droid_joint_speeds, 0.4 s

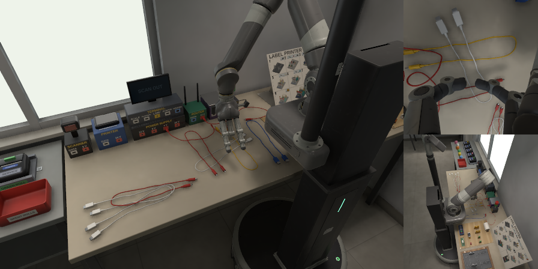R joints 7 40 56 137 -61 40 -91, 280 257 83, -14 3 -99, -98 17 14, 16, tips 0 -21 158, 30 125 157, 0 19 160, -30 121 160. Torso joints 796. Base. Camera -501 703 816, 72 -30 -63, -40 -91 -2

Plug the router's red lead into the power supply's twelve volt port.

[0.54, -0.10, 0.22, 0.04, 0.12, 0.18, -0.45, 0.85, 0.000, -0.005, 0.000, 0.000, 0.000, 0.000, 0.000, 0.004, 0.000, 0.000, 0.003, -0.002, 0.000, 0.000, 0.000, 0.000]
